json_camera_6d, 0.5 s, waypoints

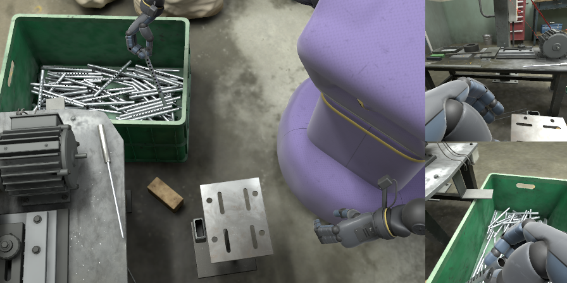R -188 -251 1555, 26 86 45, -92 9 37, 1, tips 16 32 105, 26 49 106, 7 49 106. L 254 172 1202, -35 -6 93, 80 -53 27, 36, tips 16 -15 105, 26 -66 107, 7 -66 107. Camera 1730, 2 -42 -91
{"right": {"position": [-0.188, -0.251, 1.555], "rotation": [-0.280, 0.509, -0.814, -0.924, 0.088, 0.373], "gripper": 0.001, "thumb": [0.016, 0.032, 0.105], "index": [0.026, 0.049, 0.106], "middle": [0.007, 0.049, 0.106]}, "left": {"position": [0.254, 0.172, 1.202], "rotation": [-0.481, -0.844, -0.236, 0.804, -0.532, 0.266], "gripper": 0.036, "thumb": [0.016, -0.015, 0.105], "index": [0.026, -0.066, 0.107], "middle": [0.007, -0.066, 0.107]}}

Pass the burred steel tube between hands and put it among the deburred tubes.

{"right": {"position": [-0.186, -0.183, 1.684], "rotation": [-0.466, 0.552, -0.691, -0.858, -0.092, 0.505], "gripper": 0.000, "thumb": [0.018, 0.049, 0.098], "index": [0.026, 0.037, 0.100], "middle": [0.007, 0.043, 0.103]}, "left": {"position": [0.255, 0.172, 1.202], "rotation": [-0.481, -0.844, -0.237, 0.804, -0.532, 0.266], "gripper": 0.036, "thumb": [0.017, -0.015, 0.105], "index": [0.026, -0.066, 0.107], "middle": [0.007, -0.066, 0.107]}}
